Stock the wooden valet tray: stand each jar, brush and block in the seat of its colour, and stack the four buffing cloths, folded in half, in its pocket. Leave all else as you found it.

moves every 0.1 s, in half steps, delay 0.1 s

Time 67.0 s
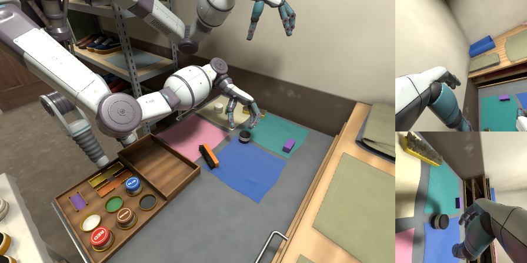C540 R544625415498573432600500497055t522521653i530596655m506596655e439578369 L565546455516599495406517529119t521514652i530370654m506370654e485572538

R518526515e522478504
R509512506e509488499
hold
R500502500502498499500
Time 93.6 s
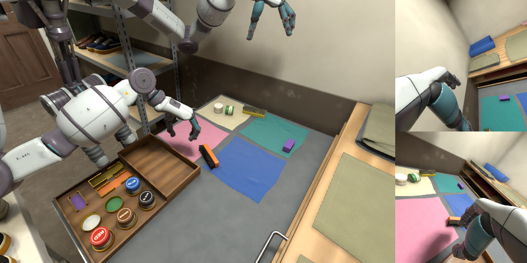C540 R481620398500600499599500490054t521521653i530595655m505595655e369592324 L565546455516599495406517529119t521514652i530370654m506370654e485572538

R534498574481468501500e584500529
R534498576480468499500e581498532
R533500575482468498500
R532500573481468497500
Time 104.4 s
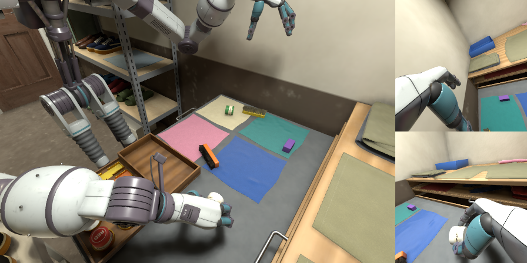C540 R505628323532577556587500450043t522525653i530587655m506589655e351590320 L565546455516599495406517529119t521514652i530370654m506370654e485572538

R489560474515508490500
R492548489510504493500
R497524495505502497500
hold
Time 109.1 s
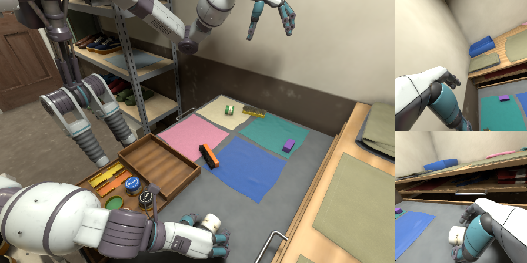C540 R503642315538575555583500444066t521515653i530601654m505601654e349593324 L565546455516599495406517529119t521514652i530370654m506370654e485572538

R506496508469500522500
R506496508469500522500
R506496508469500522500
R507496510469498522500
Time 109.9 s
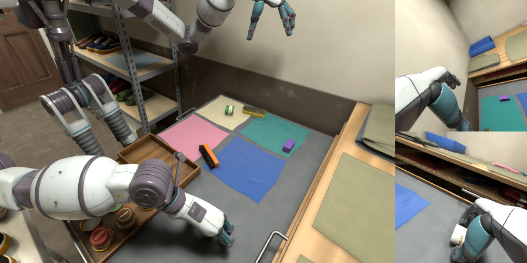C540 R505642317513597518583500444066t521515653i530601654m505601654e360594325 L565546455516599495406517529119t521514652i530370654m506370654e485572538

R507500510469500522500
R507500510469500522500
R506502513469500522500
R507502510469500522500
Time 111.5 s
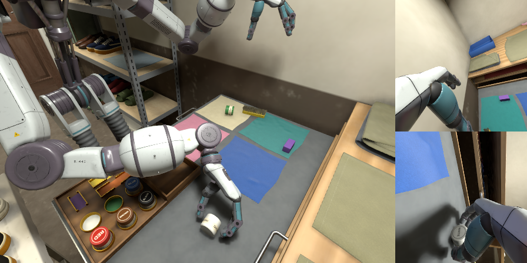C540 R507643320459569440583500444066t521515653i530601654m505601654e397592336 L565546455516599495406517529119t521514652i530370654m506370654e485572538

R501504504485500510500
R502502503490500507500
hold
hold
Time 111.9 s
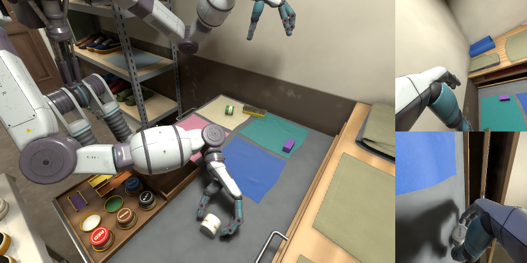C540 R507643321454558432583500444066t521515653i530601654m505601654e402592339 L565546455516599495406517529119t521514652i530370654m506370654e485572538

hold
Rt500501500i500499500
Rt500504500i500495500m500496500
Rt500505500m500495500
Rt500505500i500495500
Rt500504500i500496500m500495500
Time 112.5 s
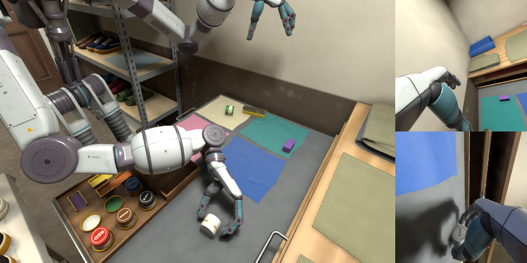C540 R507643321454557432583500444060t522518653i530598654m505598654e402592339 L565546455516599495406517529119t521514652i530370654m506370654e485572538

Rt500504500i500496500m500495500
Rt500504500i500496500m500495500
Rt500504500i500496500m500495500
Rt500504500i500496501m500496501
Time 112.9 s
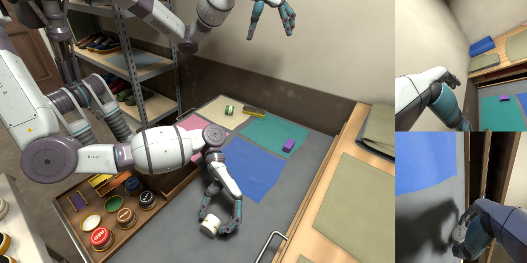C540 R507643321454557432583500444050t522522653i530593654m506592654e402592339 L565546455516599495406517529119t521514652i530370654m506370654e485572538

Rt500499500i500496501m500496501
Ri500501500m500495500
Rt500506499i500498499m500499499
Rt500515497i499494498m500498498
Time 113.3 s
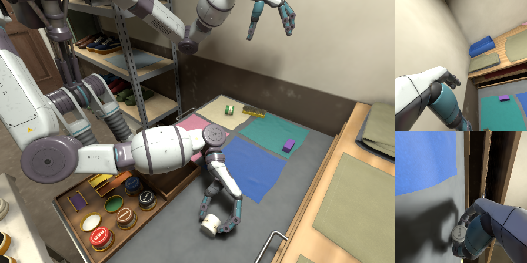C540 R507643321454557432583500444046t522522654i530590655m505587655e402592339 L565546455516599495406517529119t521514652i530370654m506370654e485572538

Rt501521496i499489498m501496498
Rt501518497
Ri500488498m501493498
hold
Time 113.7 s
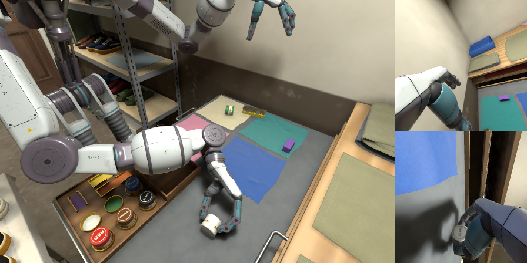C540 R507643321454557432583500444043t521526653i530590654m506588654e402592339 L565546455516599495406517529119t521514652i530370654m506370654e485572538

hold
R500490500
R498478501e501492487
R500454500
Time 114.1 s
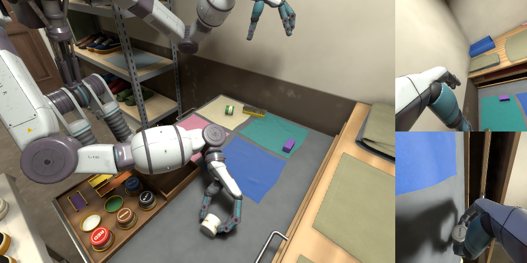C540 R507642321454557432583500444042t521526653i530589654m506588654e402592339 L565546455516599495406517529119t521514652i530370654m506370654e485572538

R497436500502500499500
R481430497510504493500
R464436494518508487500
R450454488525510483500
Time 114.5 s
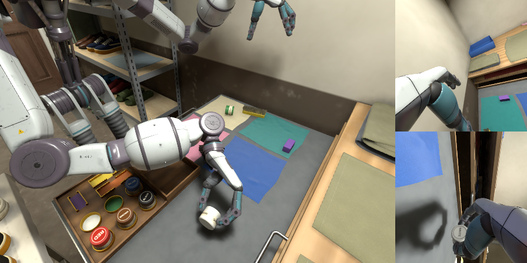C540 R505630321455562435582499443042t521525653i530589654m506588654e400590335 L565546455516599495406517529119t521514652i530370654m506370654e485572538

R446472489528512481500
R442484487530512479500e429512479
R445484487527512479500e427510480
R445484487526512477500e425510484
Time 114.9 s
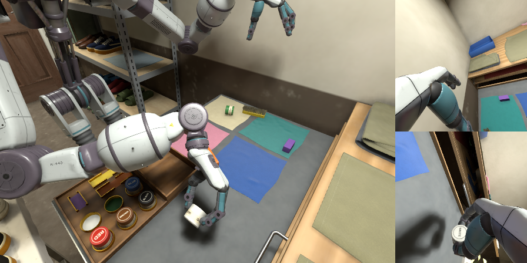C540 R494625319461579452578500437042t521525653i530589654m506587654e387592330 L565546455516599495406517529119t521514652i530370654m506370654e485572538

R443486488526512477500
R442486487526512477500
R442484487526512477500t502518497m500494499
R442486490524512476500
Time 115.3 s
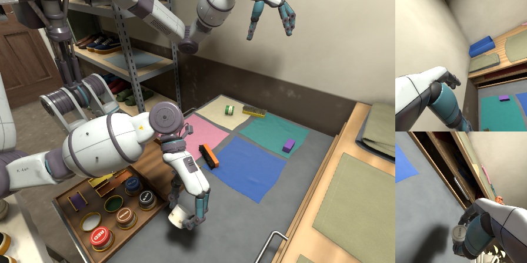C540 R484623318472591470572500431042t521525653i530589654m506587654e371594327 L565546455516599495406517529119t521514652i530370654m506370654e485572538

R439488489524512476500
R435488491523514474500
R431488492523514474500e397498506
R426492496522514475500e388494510
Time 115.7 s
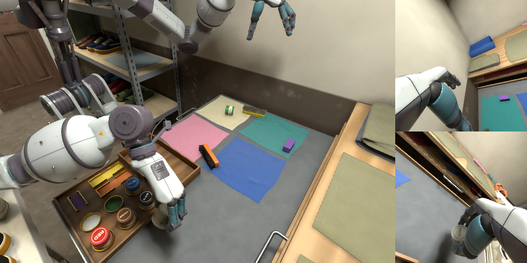C540 R472621317488599489566500425042t522526653i530589654m506587655e352596328 L565546455516599495406517529119t521514652i530370654m506370654e485572538

R420494497521516473500e381490518
R412498500521518473500
R406500505519518475500
R403500507518518473500
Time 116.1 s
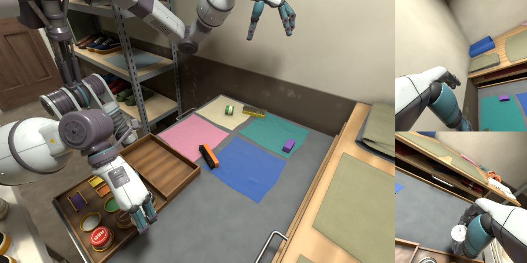C540 R456620317506600504557500418042t522526653i530589654m506587655e328594331 L565546455516599495406517529119t521514652i530370654m506370654e485572538

R403500507516518474500e356466552
R404502506516518474500e358448545
R409502505513518474500e366448557
R409504510513518474500e380472611
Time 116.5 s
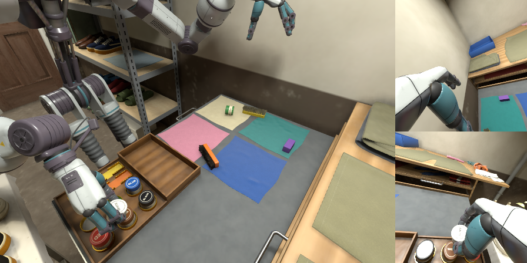C540 R438619318525596513546500411042t522526653i530589654m506587655e300587341 L565546455516599495406517529119t521514652i530370654m506370654e485572538

R408506511512518472500e389480646
R405508510511518470500e396466648
R405520510509516471500
R422542508508512477500
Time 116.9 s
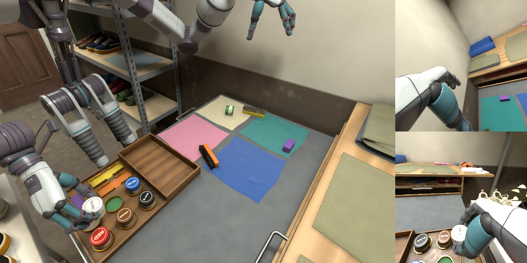C540 R420620320545588517535500406042t522526653i530589654m506587655e277580365 L565546455516599495406517529119t521514652i530370654m506370654e485572538

R452560504504508485500
R477560502503504493500
R490544502
R496522501502500499500
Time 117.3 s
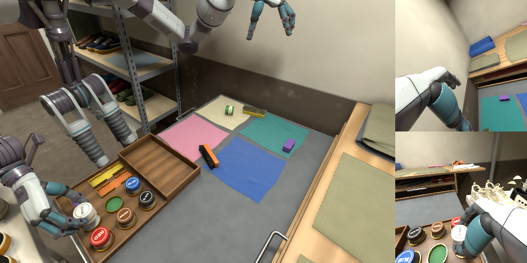C540 R411630321554582518531500405042t522526653i530589654m506587655e267574381 L565546455516599495406517529119t521514652i530370654m506370654e485572538

hold
hold
hold
hold
R500500500
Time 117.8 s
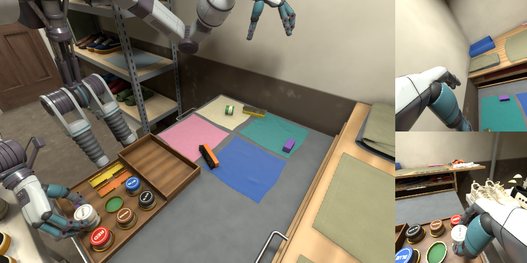C540 R411632321554582518531500405042t522526653i530589654m506587655e267574382 L565546455516599495406517529119t521514652i530370654m506370654e485572538

R498502501
R496504501
R494506502
R494508502
R497510502
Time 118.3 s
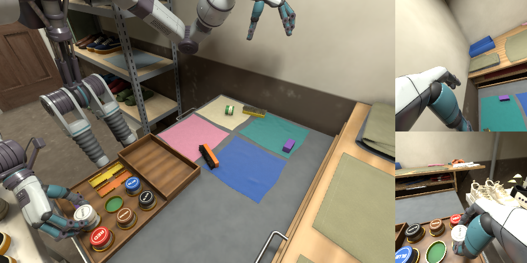C540 R410633322554582518531500405042t522526653i530589654m506587655e267574382 L565546455516599495406517529119t521514652i530370654m506370654e485572538

R500512500
R500512500
R499512498
R500512500
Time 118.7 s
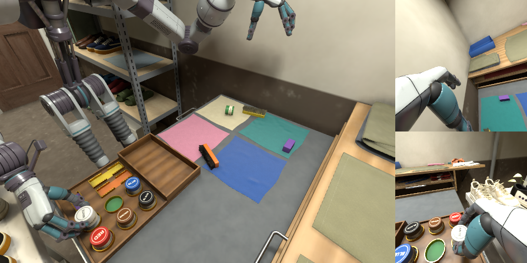C540 R410635322554582518531500405042t522526653i530589654m506587655e267574383 L565546455516599495406517529119t521514652i530370654m506370654e485572538

R500512500
R500510500
R500510500
R500512500e503502500
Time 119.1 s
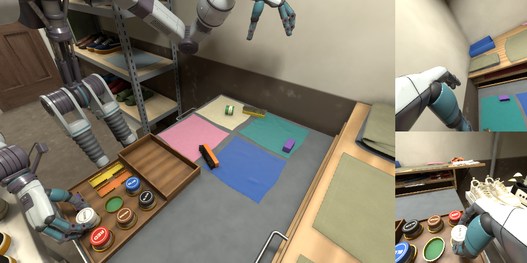C540 R409638322554582518531500405042t522526653i530589654m506587655e268575384 L565546455516599495406517529119t521514652i530370654m506370654e485572538

R498512501e501500502
R500508500
R498508501
R498506501500500500500
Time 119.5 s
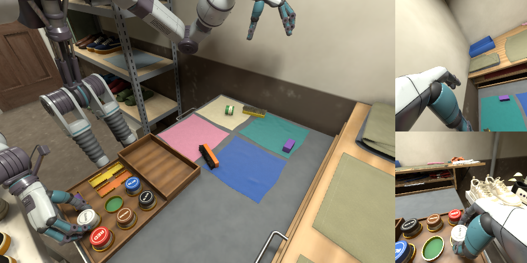C540 R410639322554582518531500405042t522526653i530589654m506588655e268575384 L565546455516599495406517529119t521514652i530370654m506370654e485572538

R500500500
hold
hold
hold
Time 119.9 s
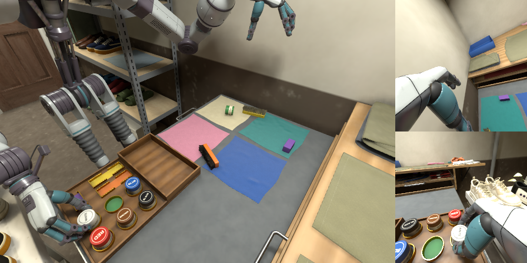C540 R410639322554582518531500405042t522526653i530589654m506588655e268576384 L565546455516599495406517529119t521514652i530370654m506370654e485572538

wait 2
Rt500511498i500493499m500496499
Rt500503500i500498500m500499500
Rt500499500i500501500m500501500
hold
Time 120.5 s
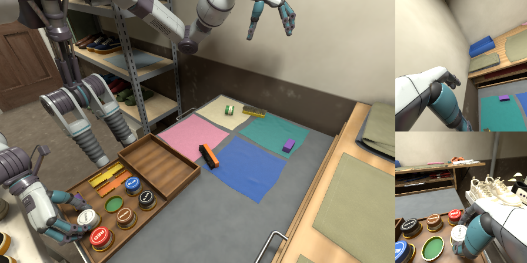C540 R410639322554582518531500405044t522524654i531590655m506588655e268575384 L565546455516599495406517529119t521514652i530370654m506370654e485572538

Rt500500499i500501500m500501500
Rt500499500i500501500m500501500
Rt500497500i500504500m500504500
Rt500496500i500505500m500506500
Rt500498500i499503500
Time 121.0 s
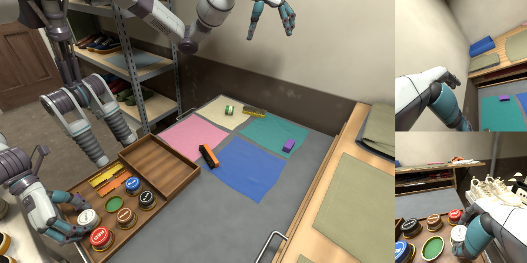C540 R410640322554582518531500405050t522522653i531593655m506591655e268575384 L565546455516599495406517529119t521514652i530370654m506370654e485572538

hold
Rt500501500
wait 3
R500496500
R500486500t499500500
R500472500
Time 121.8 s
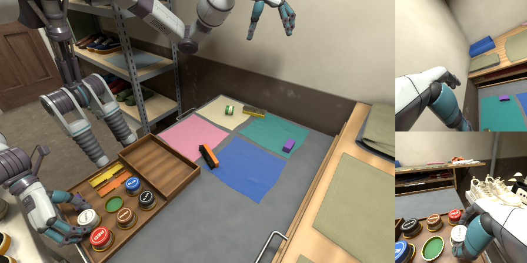C540 R410639322554582518531500405054t522521653i530595655m506595655e268575384 L565546455516599495406517529119t521514652i530370654m506370654e485572538

R500448500
R506430505498496501500
R520424522497488507500
R537438540496480512500e502490430
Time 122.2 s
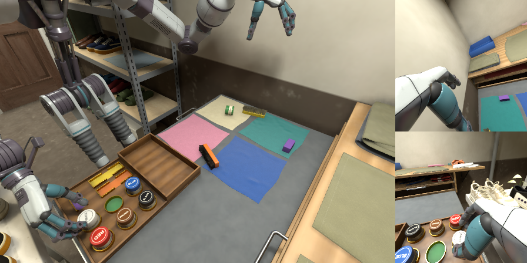C540 R410630322554582518532500405054t521521653i530595655m506595655e266573382 L565546455516599495406517529119t521514652i530370654m506370654e485572538

R553462555494472516500e518502414
R561484562493468517500e534512408
R561496567491466519500
R560496568488464518500
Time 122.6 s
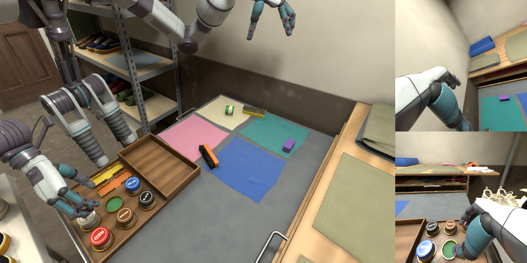C540 R419622332542588522547500412054t521521653i530595655m506595655e269573368 L565546455516599495406517529119t521514652i530370654m506370654e485572538

R560496568488464518500
R560496568487464516500
R561496570489464515500
R562496571488464514500
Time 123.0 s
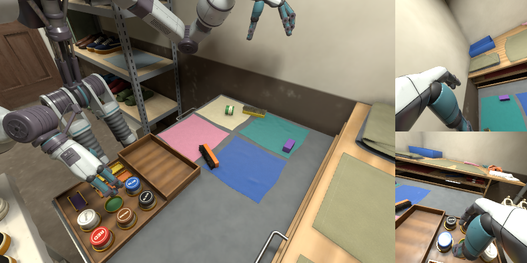C540 R430621346526594522567499426054t521521653i530595655m506595655e282580353 L565546455516599495406517529119t521514652i530370654m506370654e485572538

R562496571485466513500
R562496571485466513500e602548465
R562496571485466513500e604546471
R561496570484464511500e604542478
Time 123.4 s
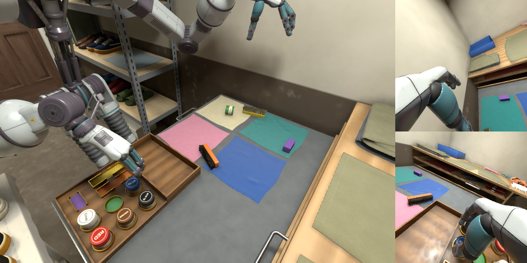C540 R441621360512598516582499443054t521521653i530595655m506595655e301590346 L565546455516599495406517529119t521514652i530370654m506370654e485572538

R560498572484464509500e604542491
R558498572483466507500e604540498
R558498572483466507500e604536503
R560496572482466505500e604530506
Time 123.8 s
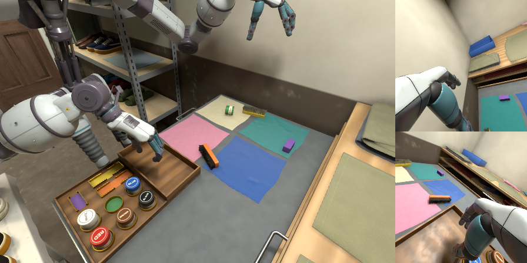C540 R453620374502600505594500465054t521521653i530595655m506595655e322598343 L565546455516599495406517529119t521514652i530370654m506370654e485572538

R560498572482466505500
R558498572481466504500
R556498573480466502500
R556498573481464501500
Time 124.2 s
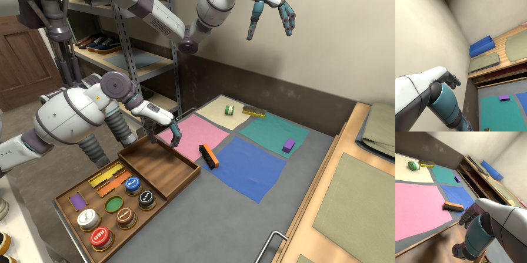C540 R465620388499600491599500488054t521521653i530595655m506595655e343604345 L565546455516599495406517529119t521514652i530370654m506370654e485572538

R556498573483464500500
R555498571482466498500
R555498571481466497500e584500512
R555498571481466497500e583496510
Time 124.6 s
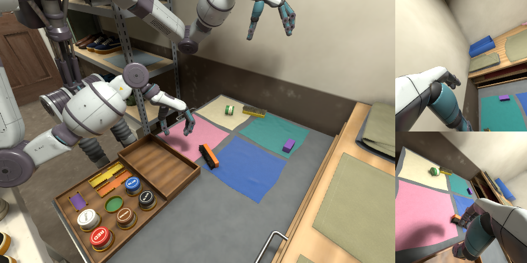C540 R476619402503597477599500512054t521521653i530595655m506595655e361606349 L565546455516599495406517529119t521514652i530370654m506370654e485572538

R555498571482466495500e578494511
R553500573483466493500e572494513
R553500573484466491500
R554500570483466490500
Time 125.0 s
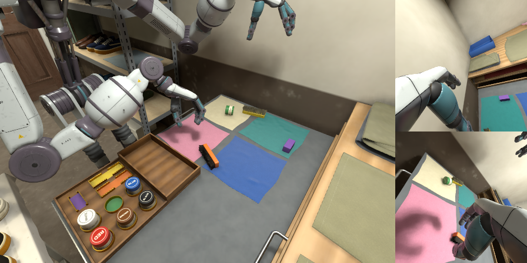C540 R487619416513593465594501535054t521521653i530595655m506595655e377605352 L565546455516599495406517529119t521514652i530370654m506370654e485572538

R554498570483464490500
R553500568485464489500
R553500568486466488500
R553500568486466488500e558480506
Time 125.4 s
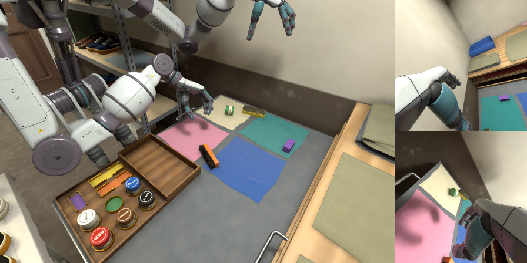C540 R499618430528586458582501557054t521521653i530595655m506595655e391603355 L565546455516599495406517529119t521514652i530370654m506370654e485572538

R552498571487464485500e561478504
R553500568487464485500e557476502
R550504568490464485500e552480505
R553500565490466482500e552476505
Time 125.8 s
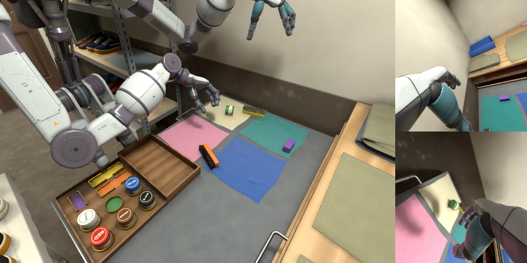C540 R510618444546578458567501574054t521521653i530595655m506595655e403599357 L565546455516599495406517529119t521514652i530370654m506370654e485572538

R553500565492466481500
R555506564492466481500
R557520568493464483500
R557536568494468485500
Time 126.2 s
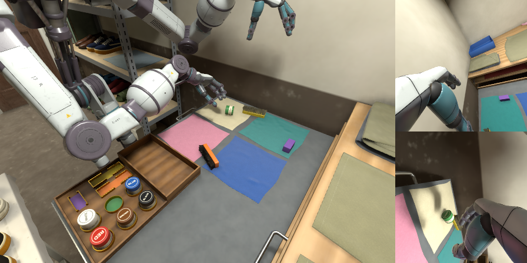C540 R521618457564568465548501588054t521521653i530595655m506595655e414594359 L565546455516599495406517529119t521514652i530370654m506370654e485572538

R553546558497474485500
R539550546499480488500
R525538529500488493500
R514524517500492497500
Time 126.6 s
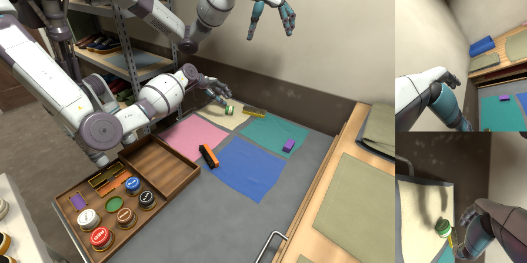C540 R532626470576560474532501595054t521521653i530595655m506595655e421592364 L565546455516599495406517529119t521514652i530370654m506370654e485572538

R507510507
hold
hold
hold
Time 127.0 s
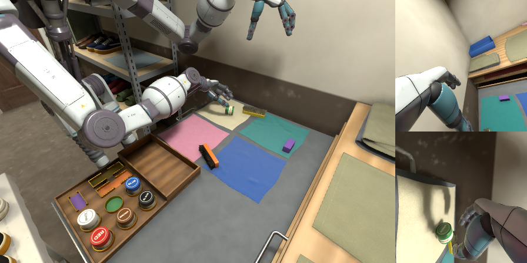C540 R534629472577559477528501596054t521521653i530595655m506595655e422591366 L565546455516599495406517529119t521514652i530370654m506370654e485572538

hold
Rt500496500i500504500m500504500
Rt500493500i500507500m500507500
Rt500493500i500507500m500507500
hold
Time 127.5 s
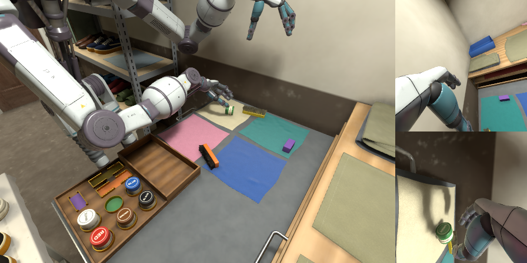C540 R534629472577559477528500596061t521518653i530598655m506599655e422591365 L565546455516599495406517529119t521514652i530370654m506370654e485572538

hold
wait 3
R500504500
R500506500
R500514500
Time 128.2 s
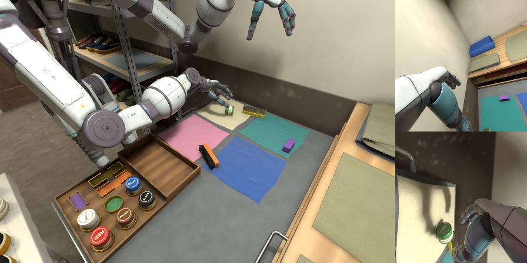C540 R534629472577559477528500596069t521514653i530602655m506603655e422591365 L565546455516599495406517529119t521514652i530370654m506370654e485572538

R500520503502500499500
R498528501500502497500
R498532501
R500536500e490508510
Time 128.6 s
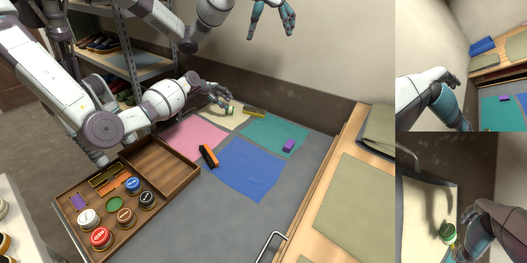C540 R534633472578559477529500596069t521514653i530602655m506603655e420593367 L565546455516599495406517529119t521514652i530370654m506370654e485572538

R500536500e491506509
R500534500e490508510
R498532501500500497500e486512512
R500522500
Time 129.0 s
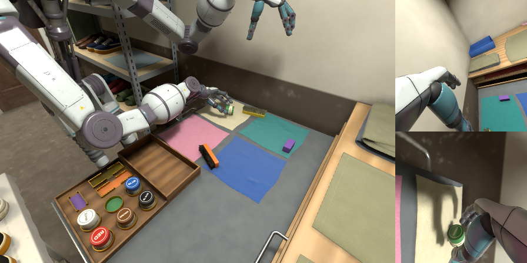C540 R534640472578558476529500596069t521514653i530602655m506603655e417595369 L565546455516599495406517529119t521514652i530370654m506370654e485572538

R500514500
R500506500
hold
hold
